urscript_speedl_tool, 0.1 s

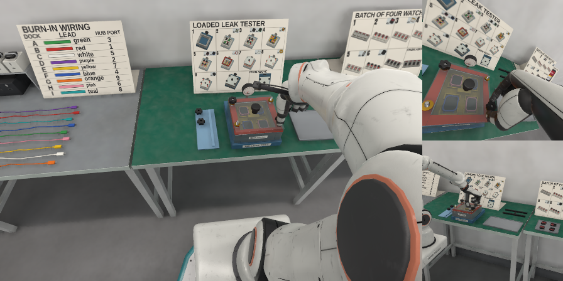R 246 554 506, -1 100 -1, 37 1 93, 9, tips 17 46 175, 23 88 177, 10 64 89, -14 61 80, -31 60 72. Base. Head -6 54. Camera 673, 0 81 59, 100 0 0

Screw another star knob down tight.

speedl(in_tool([0.000, 0.000, 0.000, 0.00, 0.00, 0.00]), a=5)
rq_move(255)
set_thumb([-0.040, -0.086, 0.020])
set_index([-0.006, 0.081, 0.021])
set_middle([0.000, 0.000, 0.000])
set_ring([0.000, 0.000, 0.000])
set_little([0.000, 0.000, 0.000])
set_base([0.000, 0.000, 0.00])
set_head([0.00, 0.00])
